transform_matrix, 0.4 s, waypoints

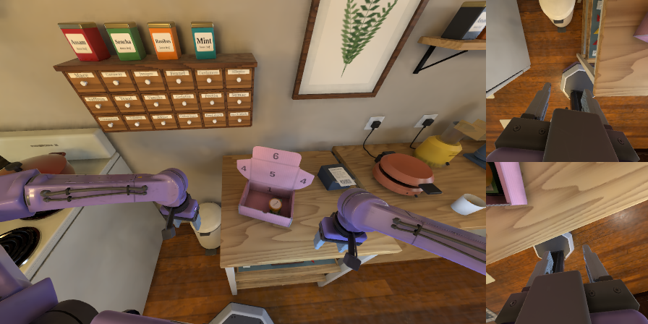R 353 -227 133, -1 -1 -100, 0 -100 1, 59. L 360 231 132, 0 0 -100, -1 -100 0, 60. Base. Camera 132 10 664, 72 10 -69, 13 -99 0
right matrix: 1.000 -0.003 -0.009 0.353 -0.003 -1.000 -0.006 -0.227 -0.009 0.006 -1.000 0.133; gripper: 0.059
left matrix: 1.000 -0.009 0.002 0.360 -0.009 -1.000 0.004 0.231 0.002 -0.004 -1.000 0.132; gripper: 0.060
base: 0.000 0.000 0.000

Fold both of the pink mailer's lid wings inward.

right matrix: 1.000 -0.003 -0.009 0.354 -0.003 -1.000 -0.007 -0.226 -0.009 0.007 -1.000 0.133
left matrix: 1.000 -0.009 0.003 0.359 -0.009 -1.000 0.004 0.232 0.003 -0.004 -1.000 0.132
base: 0.000 0.000 -0.047
